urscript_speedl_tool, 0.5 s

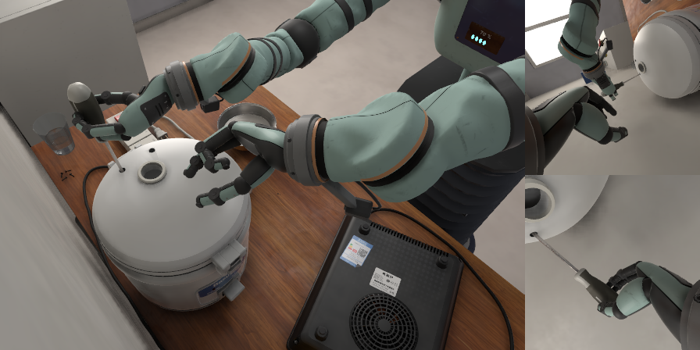R -229 386 391, -95 11 29, -28 6 -96, 23, tips 12 20 104, 20 56 106, 5 56 106. L -65 351 248, -81 47 -36, 41 0 -91, 15, tips 13 -20 104, 13 -59 105, 5 -37 62. Camera 778, 1 80 59, 100 -1 0

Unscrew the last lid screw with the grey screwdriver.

speedl(in_tool([0.002, -0.019, -0.009, -0.70, -0.07, 0.00]), a=5) # right
rq_move(228) # right
set_thumb([0.002, 0.000, 0.000]) # right
set_index([0.000, 0.000, 0.000]) # right
set_middle([0.000, 0.000, 0.000]) # right
speedl(in_tool([0.000, 0.000, 0.000, 0.00, 0.00, 0.00]), a=5) # left
rq_move(207) # left
set_thumb([0.000, 0.000, 0.000]) # left
set_index([0.000, 0.000, 0.000]) # left
set_middle([0.000, 0.000, 0.000]) # left
